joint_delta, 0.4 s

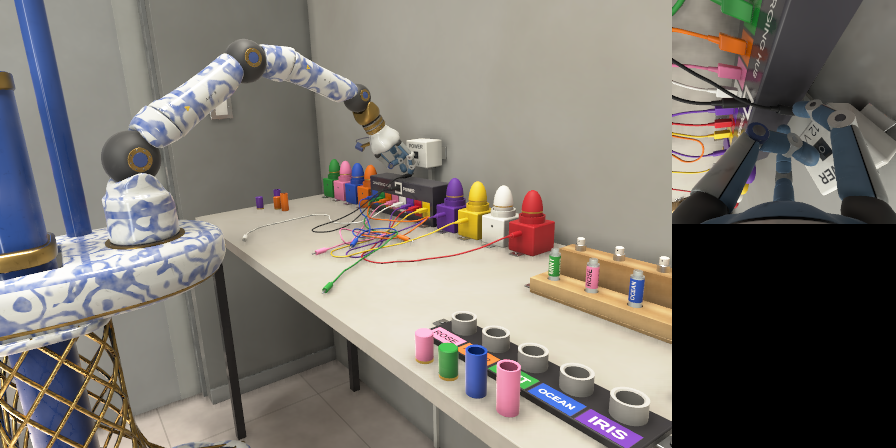R joints -10 51 -7 64 -5 35 18, 782 46 133, 52 -8 -85, 84 -12 53, 30, tips 0 28 103, 18 10 147, -18 10 147. Torso joints 553. Base. Camera -63 -1060 360, 47 85 -26, 86 -50 -7

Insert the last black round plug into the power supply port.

R497510496506500484509499t500500500i500500500m500500500 B500500500
